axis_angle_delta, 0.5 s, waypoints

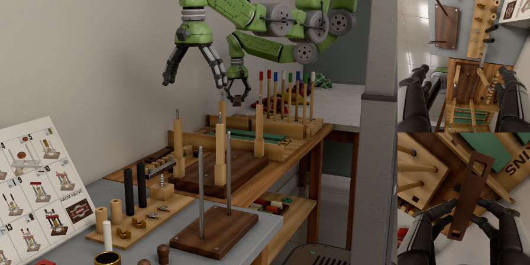R 522 -174 890, -1 -3 -100, 75 66 -3, 33, tips 19 -17 146, 18 31 146, -18 19 146, -18 -30 146. L 253 668 1108, 0 0 -100, 99 11 0, 126, tips 18 74 147, 18 -74 147, -18 -74 147, -18 74 147. Base. Camera -353 1713 1301, 48 -84 -26, -87 -49 -2

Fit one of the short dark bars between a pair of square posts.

right position: -5.9 17.2 8.3; rotation: -0.01 0.09 1.00 29.3; gripper: 1.8; thumb: 0.0 1.5 -0.6; index: 0.0 -2.0 -0.5; middle: 0.0 -1.9 -0.8; ring: 0.0 1.7 -0.4
left position: 0.0 0.0 0.0
base: 0.0 0.0 0.0
